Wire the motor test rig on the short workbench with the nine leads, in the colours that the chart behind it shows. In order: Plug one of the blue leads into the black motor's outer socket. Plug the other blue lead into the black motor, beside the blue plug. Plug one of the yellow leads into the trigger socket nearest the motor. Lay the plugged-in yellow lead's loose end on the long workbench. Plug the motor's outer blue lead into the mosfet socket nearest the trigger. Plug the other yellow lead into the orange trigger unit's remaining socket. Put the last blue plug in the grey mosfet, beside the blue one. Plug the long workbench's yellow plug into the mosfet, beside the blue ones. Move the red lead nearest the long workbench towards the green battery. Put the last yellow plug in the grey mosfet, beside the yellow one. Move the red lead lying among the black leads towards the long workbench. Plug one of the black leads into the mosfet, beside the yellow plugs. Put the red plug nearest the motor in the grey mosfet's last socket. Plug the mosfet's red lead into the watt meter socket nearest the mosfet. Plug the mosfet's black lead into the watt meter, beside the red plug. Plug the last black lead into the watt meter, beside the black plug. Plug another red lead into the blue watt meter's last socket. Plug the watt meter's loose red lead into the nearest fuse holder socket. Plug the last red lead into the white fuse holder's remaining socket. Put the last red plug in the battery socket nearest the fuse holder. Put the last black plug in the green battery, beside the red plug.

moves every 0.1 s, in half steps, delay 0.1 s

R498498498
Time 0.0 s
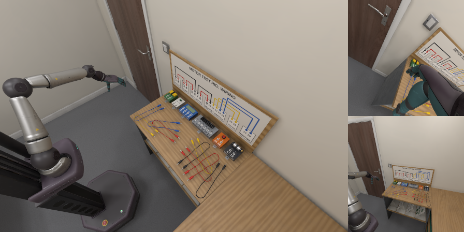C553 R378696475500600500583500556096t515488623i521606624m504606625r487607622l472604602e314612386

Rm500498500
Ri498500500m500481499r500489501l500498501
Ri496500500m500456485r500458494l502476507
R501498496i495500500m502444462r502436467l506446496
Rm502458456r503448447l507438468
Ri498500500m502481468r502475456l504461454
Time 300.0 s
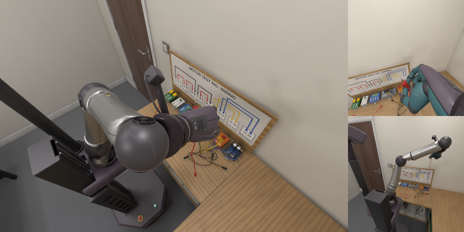C553 R510585320492575566599500512002t518534606i518557608m507545562r490543556l478542550e433585339

hold
hold
Rt499506498
hold
hold
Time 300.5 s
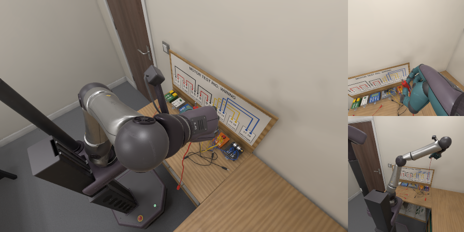C553 R510585320492575566599500512002t517534606i518557608m507545562r490543556l478542550e433585339

hold
hold
hold
hold
hold
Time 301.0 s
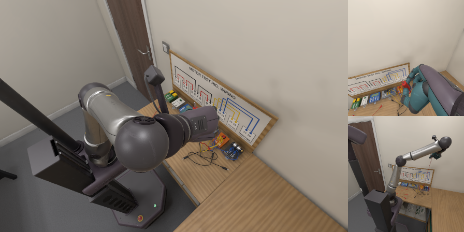C553 R510585320492575566599500512002t516534606i518557608m507545562r490543556l478542550e433585339

hold
hold
hold
hold
Rt502506497i501494496
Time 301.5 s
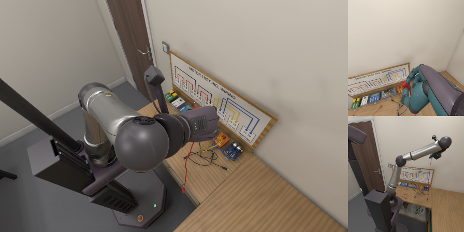C553 R510585320492575566599500512002t516534606i518557608m507545562r490543556l478542550e433585339

hold
hold
hold
hold
hold
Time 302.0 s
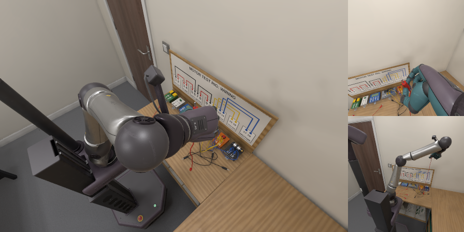C553 R510585320492575566599500512002t517534606i518557608m507545562r490543556l478542550e433585339

hold
hold
hold
hold
hold
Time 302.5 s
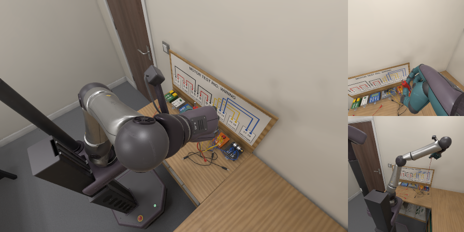C553 R510585320492575566599500512002t517534606i518557608m507545562r490543556l478542550e433585339

hold
hold
hold
hold
hold
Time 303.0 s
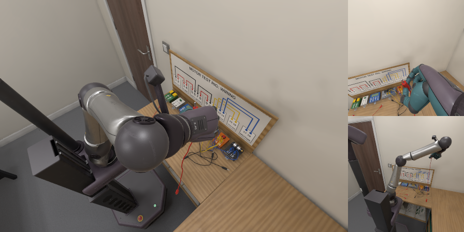C553 R510585320492575566599500512002t517534606i518557608m507545562r490543556l478542550e433585339

hold
hold
hold
hold
hold
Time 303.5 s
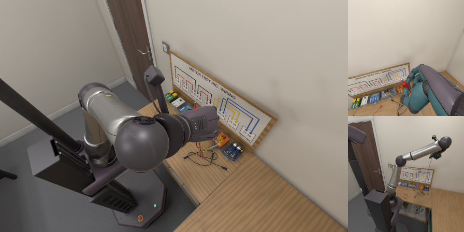C553 R510585320492575566599500512002t517534606i518557608m507545562r490543556l478542550e433585339

hold
hold
hold
hold
hold
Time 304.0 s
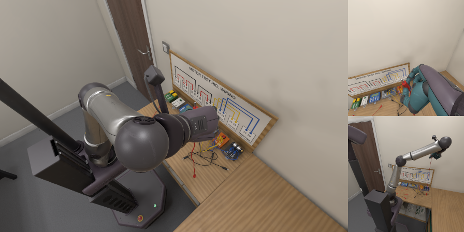C553 R510585320492575566599500512002t517534606i518557608m507545562r490543556l478542550e433585339

hold
hold
hold
hold
hold
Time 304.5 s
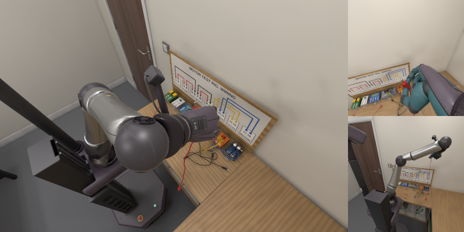C553 R510585320492575566599500512002t517534606i518557608m507545562r490543556l478542550e433585339

hold
hold
hold
hold
hold
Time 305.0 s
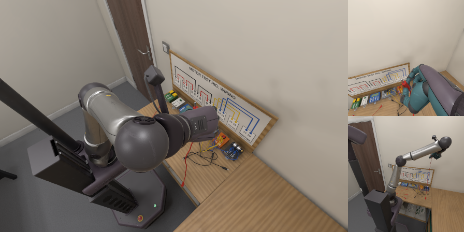C553 R510585320492575566599500512002t517534606i518557608m507545562r490543556l478542550e433585339

hold
hold
hold
hold
hold
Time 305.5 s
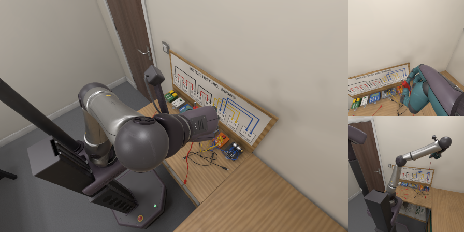C553 R510585320492575566599500512002t517534606i518557608m507545562r490543556l478542550e433585339

hold
hold
hold
hold
hold
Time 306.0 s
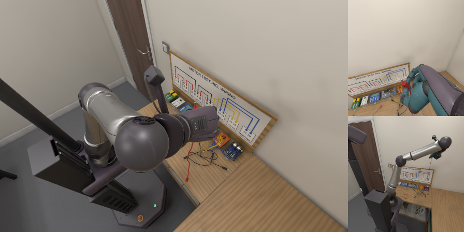C553 R510585320492575566599500512002t517534606i518557608m507545562r490543556l478542550e433585339

hold
hold
hold
hold
hold
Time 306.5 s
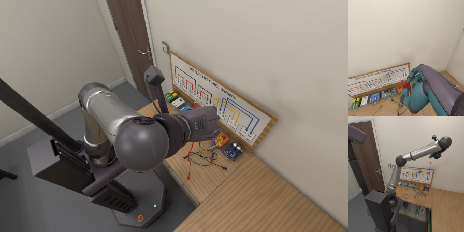C553 R510585320492575566599500512002t517534606i518557608m507545562r490543556l478542550e433585339

hold
hold
hold
hold
hold
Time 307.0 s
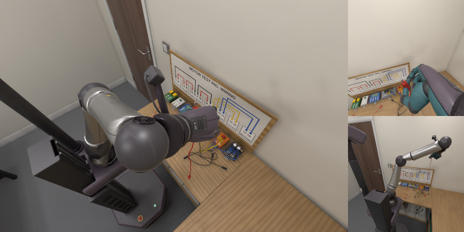C553 R510585320492575566599500512002t517534606i518557608m507545562r490543556l478542550e433585339

hold
hold
hold
hold
hold
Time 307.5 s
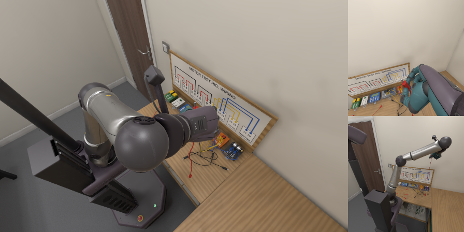C553 R510585320492575566599500512002t517534606i518557608m507545562r490543556l478542550e433585339

hold
hold
hold
hold
hold
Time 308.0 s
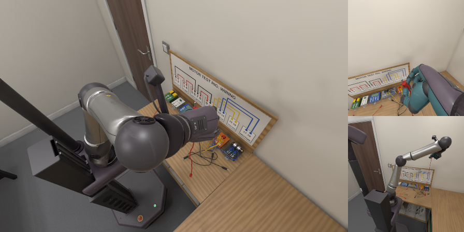C553 R510585320492575566599500512002t517534606i518557608m507545562r490543556l478542550e433585339

hold
hold
R503504503498500499500
R511512507i501495498
R525528513496500499500
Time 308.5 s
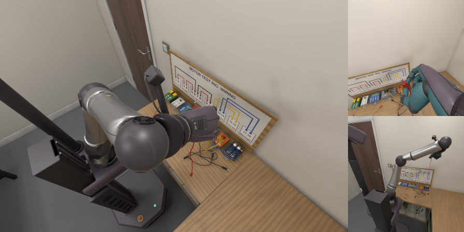C553 R510585320492575566599500512002t517534606i518557608m507545562r490543556l478542550e434585340

R538542519494500498500
R552554523492500498500t502505498
R559562528490500499500l501500501
R564568530488500499500t501505498m500500501
R566570531488500499500i501495497
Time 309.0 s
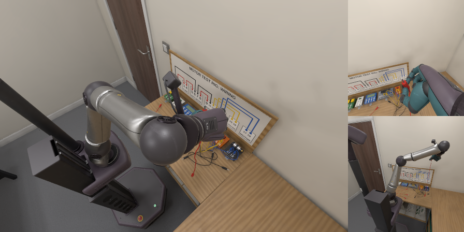C553 R520595324492578562599500512002t518534606i518557609m507545562r490543556l478542551e437587344

R562570530488500497500l500499500
R557570526488500497500
R550568522488500497500
R541566517488500497500
R534564513488498499500
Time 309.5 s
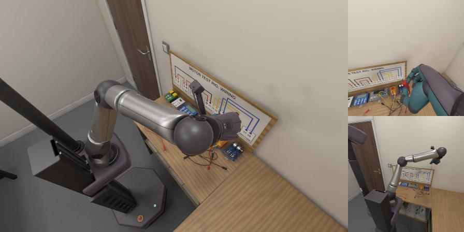C553 R532609330493583556599500513002t518534606i518557608m507545563r490543556l478541551e443591349

R528564512488498499500
R525566509486496498500
R521568506486496496500
R519572497486494496500
R518578486486494496500
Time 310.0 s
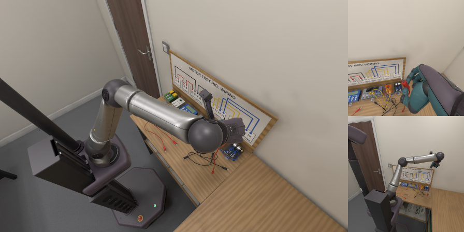C553 R538623332493587548599500515002t518534606i518557608m507545563r490543556l478541551e446594352

R518588474486492496500
R516596463485490496500
R515602454482488497500
R512606449482486497500
R510608447483486495500r500500501
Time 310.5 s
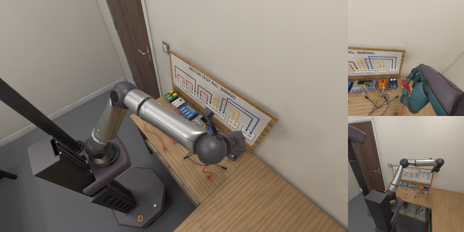C553 R542642325492592538598500522002t518534606i518557608m507545563r490543556l478541551e453599352

R508610446483486495500
R507610446483486493500t501506498i501494497
R501612444481486493500t500507497i501493496r500500499
R497614443481484493500t501508497
R494610445479484492500t501509496i502491495
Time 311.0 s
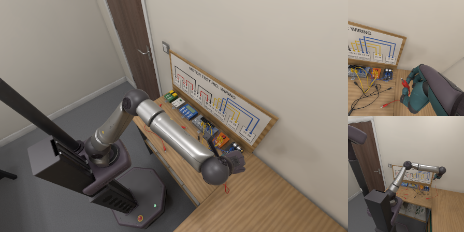C553 R544665314492596526595499532002t518535606i518557608m507545563r490543556l478541551e461606349

R493580459t501508497i502492496
Rt501504498i501495497m500500499r500501500
R494514490
Rm500499500
hold
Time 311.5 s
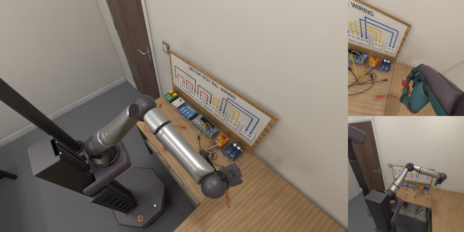C553 R544677307493598519593499537002t518534606i518557608m507545562r490543556l478541551e464609347

Rm500500501
R498498499
R497524489494496498500
R494560469489490495500
R489596458483486493500
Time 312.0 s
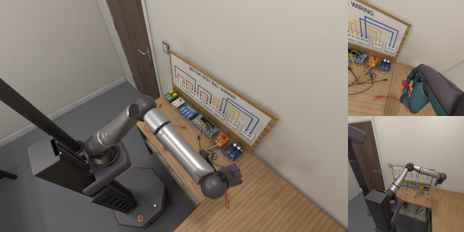C553 R544679306494598517592500538002t518534606i518557608m507545563r490543556l478541551e465611347

R484614454482482491500
R475620462480482490500
R466622474480480488500
R456624486480480488500
R450624493480480488500
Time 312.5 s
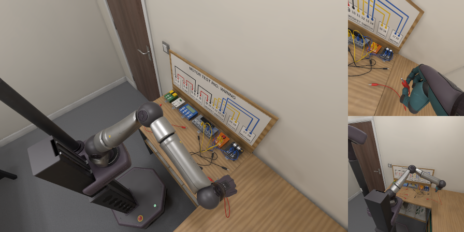C553 R540702298498600504587499549002t518534606i518557608m507545563r490543556l478541551e471618345

R448622502482480489500
R447618510484482489500
R447610527486484492500
R445602541488488492500
R445594556489490493500
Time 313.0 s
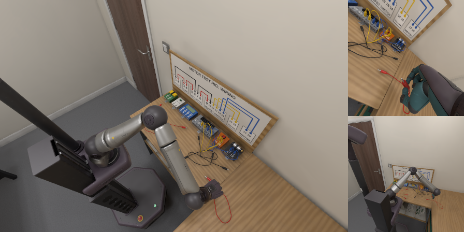C553 R531726299506600493580500560002t518534606i518557608m507545563r490543556l478541551e474623346

R445590564489490493500
R445584564491492493500
R447580566493492494500
R450568563
R452560562497496497500
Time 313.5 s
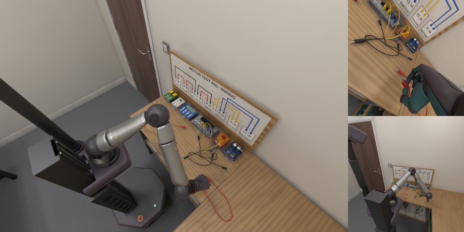C553 R521744312511599487576500565002t518534606i518557608m507545563r490543556l478541551e475628352

R456550556
R460542553e501522535
R467538545
R473532538
R479528525
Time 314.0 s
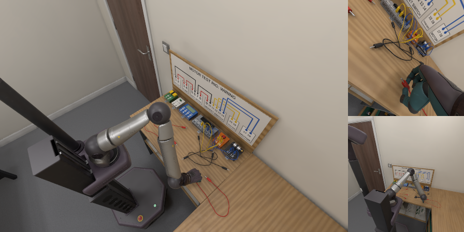C553 R513754322512598486575500566002t518534606i518557608m507545563r490543556l478541551e476632359

R485524517
R492518508
R495512505
hold
hold
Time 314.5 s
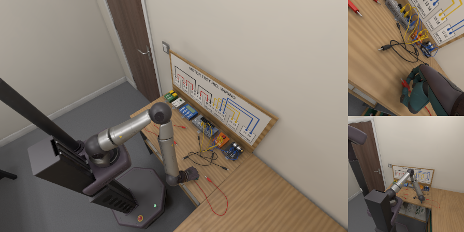C553 R511758325512598486575500566002t518534606i518557608m507545563r490543556l478541551e477634360

Rt499504499r500499500l501500501
R498500499
hold
hold
hold
